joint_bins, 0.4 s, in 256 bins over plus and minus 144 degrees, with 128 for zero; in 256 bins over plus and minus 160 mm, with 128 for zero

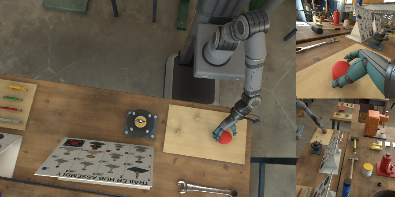R joints -1 9 19 133 91 -40 -2, 486 37 44, 57 19 -80, 32 -95 0, 73, tips 13 -3 105, 20 83 106, 5 82 105. Torso joints 503. Base. Camera 606 -317 1172, -23 -1 -97, -8 100 1

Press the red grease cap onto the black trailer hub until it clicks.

128 129 128 128 126 128 130 233 128 128 128 128 128 128 128 128 128 128 128 128 128
